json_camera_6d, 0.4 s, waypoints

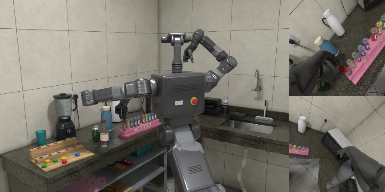R 340 -270 2066, 2 98 19, -40 -17 90, 96, tips 15 -12 123, 21 106 124, 4 106 125, -13 107 122, -28 104 102. L -155 161 1960, 1 98 19, 48 16 -86, 23, tips 15 -28 124, 24 -65 125, 6 -66 125, -10 -40 65, -22 -39 59. Base. Camera 681, -1 -98 -19
{"right": {"position": [0.340, -0.270, 2.066], "rotation": [-0.918, 0.091, -0.387, -0.397, -0.169, 0.902], "gripper": 0.096, "thumb": [0.015, -0.012, 0.123], "index": [0.021, 0.106, 0.124], "middle": [0.004, 0.106, 0.125], "ring": [-0.013, 0.107, 0.122], "little": [-0.028, 0.104, 0.102]}, "left": {"position": [-0.155, 0.161, 1.960], "rotation": [0.876, -0.104, 0.471, 0.483, 0.164, -0.860], "gripper": 0.023, "thumb": [0.015, -0.028, 0.124], "index": [0.024, -0.065, 0.125], "middle": [0.006, -0.066, 0.125], "ring": [-0.010, -0.040, 0.065], "little": [-0.022, -0.039, 0.059]}, "base": [0.000, 0.000, 0.000]}

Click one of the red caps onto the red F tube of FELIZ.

{"right": {"position": [0.340, -0.270, 2.066], "rotation": [-0.918, 0.091, -0.387, -0.397, -0.170, 0.902], "gripper": 0.096, "thumb": [0.015, -0.012, 0.123], "index": [0.021, 0.106, 0.124], "middle": [0.004, 0.106, 0.125], "ring": [-0.013, 0.107, 0.122], "little": [-0.028, 0.104, 0.102]}, "left": {"position": [-0.155, 0.161, 1.960], "rotation": [0.876, -0.104, 0.471, 0.483, 0.164, -0.860], "gripper": 0.011, "thumb": [0.015, -0.032, 0.124], "index": [0.024, -0.058, 0.125], "middle": [0.006, -0.058, 0.125], "ring": [-0.010, -0.040, 0.066], "little": [-0.021, -0.039, 0.060]}, "base": [0.000, 0.000, 0.000]}
